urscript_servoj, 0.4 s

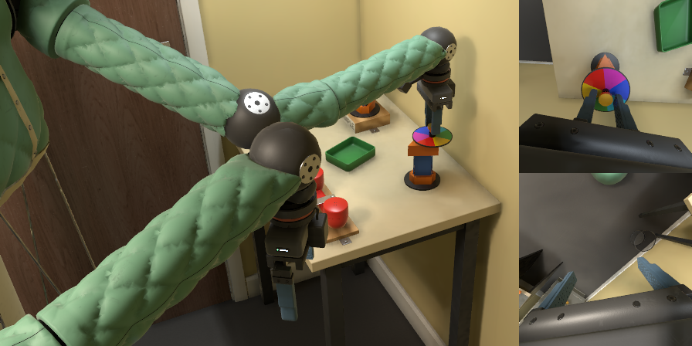R joints 72 48 -72 110 -100 98 -121, 743 -218 386, 0 0 -100, 0 100 0, 110. L joints 62 -8 71 65 -58 -90 -29, 896 574 154, -1 0 -100, -39 92 0, 31. Torso joints 910. Base. Camera 937 -899 1072, -26 78 -57, 96 24 -11
servoj([1.2634, 0.8412, -1.2497, 1.9161, -1.7415, 1.7163, -2.1135]) # right
rq_move(0) # right
servoj([1.0748, -0.1396, 1.2433, 1.1262, -1.0202, -1.5643, -0.5070]) # left
rq_move(183) # left
set_torso([0.910])
set_base([0.000, 0.000, 0.0000])

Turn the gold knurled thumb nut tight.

servoj([1.1360, -0.1553, 1.3582, 1.1226, -1.1253, -1.5028, 0.3952]) # left
set_base([0.000, 0.000, 0.0002])
